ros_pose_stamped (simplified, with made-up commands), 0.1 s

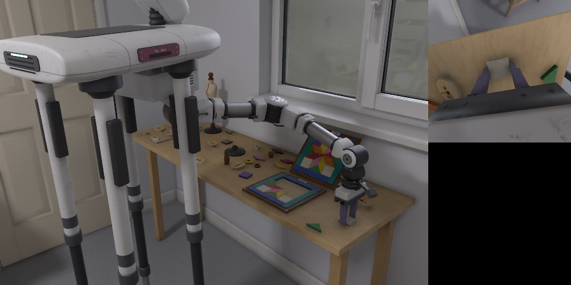R 475 -533 18, 0 0 -100, -99 16 0, 44. Base. Camera -643 -947 741, 69 62 -36, 66 -75 -4
pose: {position: {x: 0.4750, y: -0.5331, z: 0.0184}, orientation: {x: 0.647, y: -0.763, z: -0.003, w: 0.000}}
gripper: {position: 0.0436}
base: {forward: 0.0000, left: 0.0000, turn_left: 0.000}

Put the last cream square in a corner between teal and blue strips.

pose: {position: {x: 0.4750, y: -0.5331, z: 0.0244}, orientation: {x: 0.647, y: -0.763, z: -0.003, w: 0.000}}
gripper: {position: 0.0405}
base: {forward: 0.0001, left: 0.0002, turn_left: 0.000}
